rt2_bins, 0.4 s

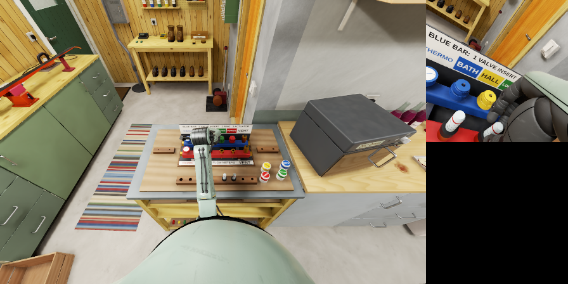R 649 93 1018, 7 -2 -100, 97 -22 7, 19, tips 20 37 149, 31 74 150, 8 76 149, -13 50 72. Base. Head 7 49. Camera 107 10 1681, 65 8 -75, 12 -99 0

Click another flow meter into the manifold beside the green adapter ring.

0 118 118 152 128 128 128 193 128 127 128 128 129 128 128 128 128 128 127 131 128 128 128 128 128
